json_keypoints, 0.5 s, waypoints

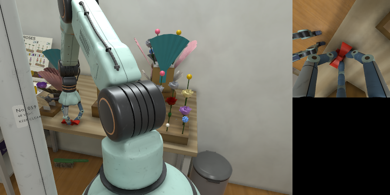R 498 9 -26, -9 8 -99, 77 -63 -12, 26, tips 0 -21 146, 18 11 146, -19 11 146. Base. Camera -376 212 570, 71 -51 -47, -55 -83 7
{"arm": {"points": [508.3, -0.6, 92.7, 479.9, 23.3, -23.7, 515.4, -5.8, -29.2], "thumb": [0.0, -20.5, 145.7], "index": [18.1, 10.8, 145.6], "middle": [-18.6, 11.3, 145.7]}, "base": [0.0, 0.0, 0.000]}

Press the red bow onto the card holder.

{"arm": {"points": [508.2, -0.9, 101.2, 482.0, 21.2, -15.6, 512.7, -4.1, -20.4], "thumb": [0.0, -18.9, 145.1], "index": [16.0, 9.6, 144.8], "middle": [-15.7, 9.5, 144.6]}, "base": [0.3, 0.0, 0.000]}
